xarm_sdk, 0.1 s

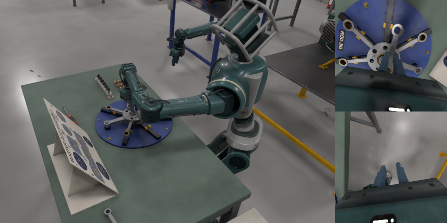R 469 -331 118, 16 -13 -98, -19 -98 10, 28. L 476 226 112, -17 9 -98, 49 87 -1, 14. Base. Camera -67 1221 955, 27 -75 -60, -93 -37 4
right.set_servo_cartesian([468.5, -331.4, 117.6, 174.3, -10.5, -9.7])
right.set_gripper_position(214)
left.set_servo_cartesian([476.0, 226.0, 112.1, -179.7, -10.8, 150.4])
left.set_gripper_position(105)
base.move(0.0, 0.0, 0.0)

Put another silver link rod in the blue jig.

right.set_servo_cartesian([468.7, -331.4, 118.2, 174.3, -10.7, -9.7])
left.set_servo_cartesian([515.1, 177.9, 114.1, -180.1, -10.2, 144.0])
left.set_gripper_position(0)
base.move(0.0, -0.2, 0.0)
